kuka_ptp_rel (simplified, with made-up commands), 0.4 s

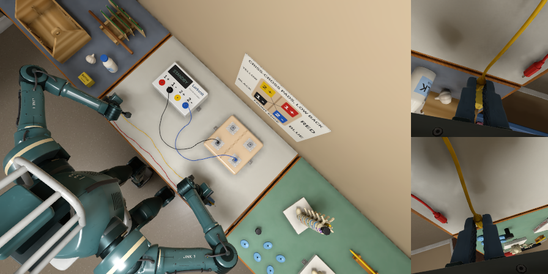R joints 69 51 -111 121 -135 106 -7, 324 -331 58, 8 -65 -76, 99 -1 11, 10. L joints 72 62 -115 121 -140 99 -15, 324 398 55, 7 66 -75, -99 0 -10, 11. Torso joints 449. Base. Camera 410 -205 1177, 11 10 -99, 70 -71 0

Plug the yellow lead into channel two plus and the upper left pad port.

R: PTP_REL {A1 5.96, A2 5.05, A3 9.63, A4 7.67, A5 -2.77, A6 -6.51, A7 6.79}
R: GRIP(0.0)
L: PTP_REL {A1 4.84, A2 5.14, A3 8.87, A4 10.67, A5 -0.55, A6 -3.49, A7 10.30}
L: GRIP(0.0)
